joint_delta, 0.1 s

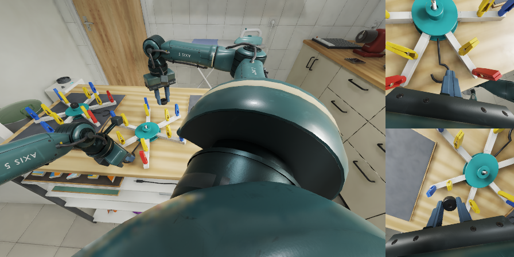R joints 71 83 -67 94 -93 93 -140, 406 -499 107, 2 -1 -100, 49 87 0, 30. L joints 98 -21 -120 64 -55 43 149, 392 -243 21, -7 -39 -92, -98 19 -1, 0. Torso joints 411. Base. Head -65 45. Camera 63 -73 461, 30 -64 -70, -90 -43 0

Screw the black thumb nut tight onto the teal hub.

R562452465531508531469470 L498498499497500502499500 T497
